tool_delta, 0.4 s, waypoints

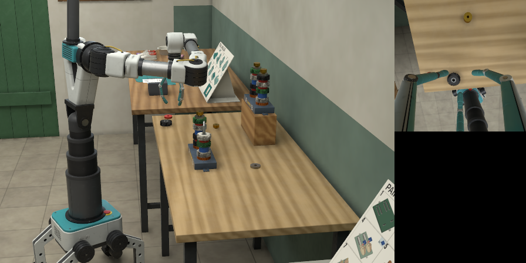R -106 788 2574, 0 100 -1, -46 -1 -89, 68, tips 0 -41 199, 35 20 199, -35 20 199. Base. Camera 917, 0 34 94, 100 0 0

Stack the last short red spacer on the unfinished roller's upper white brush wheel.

R400396573501500500500t500501500i500500500m500501500 B500500500
